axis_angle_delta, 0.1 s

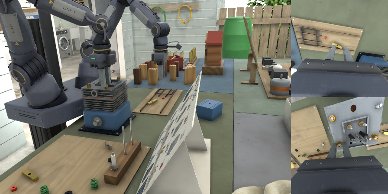R 354 -88 204, 0 0 -100, -1 100 0, 20. L 446 242 154, 0 0 -100, 22 -98 0, 26. Base. Camera 926 -806 462, -45 82 -34, 88 47 -5

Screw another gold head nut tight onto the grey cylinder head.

right position: 0.0 0.0 0.0; rotation: -0.02 0.07 -1.00 0.1; gripper: 0.0
left position: 0.0 0.0 0.0
base: 0.0 0.0 0.0
